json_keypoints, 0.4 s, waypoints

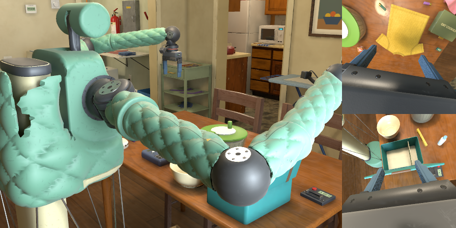R 511 -602 368, 2 65 -76, 100 -2 1, 77. L 734 265 388, 0 0 -100, 1 100 0, 107. Base. Camera -498 -1190 720, 62 73 -28, 76 -64 -1
{"right": {"points": [507.9, -679.7, 459.0, 462.1, -600.8, 367.2, 558.9, -602.7, 368.3]}, "left": {"points": [734.7, 265.0, 507.5, 734.9, 328.8, 387.7, 733.5, 201.9, 387.3]}, "base": [0.0, 0.0, 0.000]}

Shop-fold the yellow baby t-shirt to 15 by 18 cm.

{"right": {"points": [527.5, -592.7, 495.4, 478.4, -541.0, 388.1, 572.0, -534.6, 389.3]}, "left": {"points": [745.4, 281.8, 497.4, 750.4, 343.1, 377.7, 739.3, 221.6, 377.2]}}
